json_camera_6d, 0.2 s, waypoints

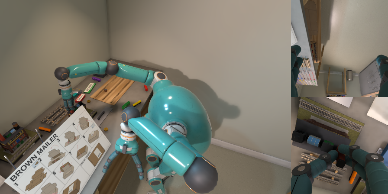R -450 63 1023, -5 79 61, 10 61 -79, 2, tips 0 -11 146, 12 6 145, -12 11 147. L -88 299 671, -15 97 18, 98 17 -13, 126, tips 0 75 145, 12 -74 147, -12 -74 147. Base. Camera 866, 6 -78 -63
{"right": {"position": [-0.450, 0.063, 1.023], "rotation": [0.994, -0.021, 0.107, 0.098, 0.609, -0.787], "gripper": 0.002, "thumb": [0.000, -0.011, 0.146], "index": [0.012, 0.006, 0.145], "middle": [-0.012, 0.011, 0.147]}, "left": {"position": [-0.088, 0.299, 0.671], "rotation": [0.153, -0.158, 0.976, 0.977, 0.170, -0.126], "gripper": 0.126, "thumb": [0.000, 0.075, 0.145], "index": [0.012, -0.074, 0.147], "middle": [-0.012, -0.074, 0.147]}, "base": [0.000, 0.000, 0.000]}

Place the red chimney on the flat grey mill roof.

{"right": {"position": [-0.450, 0.063, 1.024], "rotation": [0.994, -0.020, 0.108, 0.098, 0.608, -0.788], "gripper": 0.001, "thumb": [0.000, -0.010, 0.146], "index": [0.012, 0.005, 0.145], "middle": [-0.012, 0.010, 0.147]}, "left": {"position": [-0.088, 0.299, 0.671], "rotation": [0.153, -0.158, 0.976, 0.977, 0.170, -0.126], "gripper": 0.126, "thumb": [0.000, 0.075, 0.145], "index": [0.012, -0.074, 0.147], "middle": [-0.012, -0.074, 0.147]}, "base": [0.000, 0.000, 0.000]}
